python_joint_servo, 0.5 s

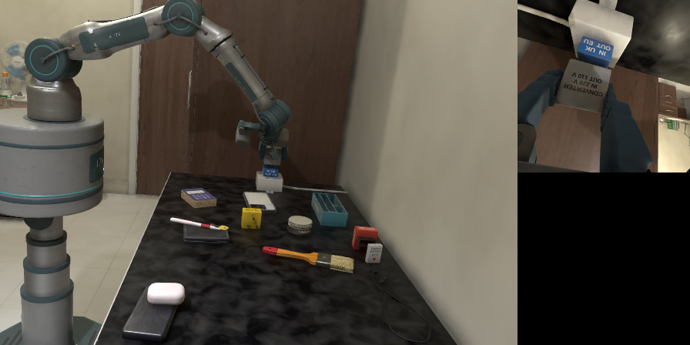R joints 8 62 75 56 66 -132, 686 102 937, -1 76 -65, -100 1 2, 62. Torso joints 266. Base. Camera 540 -1467 1309, 8 96 -27, 99 -6 10
arm.servo_j([0.133, 1.078, 1.318, 0.973, 1.156, -2.295])
arm.gripper.move(0.062)
torso.move(0.266)
base.move(0.000, 0.000, 0.000)

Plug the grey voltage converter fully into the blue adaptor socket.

arm.servo_j([0.132, 1.096, 1.318, 0.982, 1.144, -2.315])
arm.gripper.move(0.052)
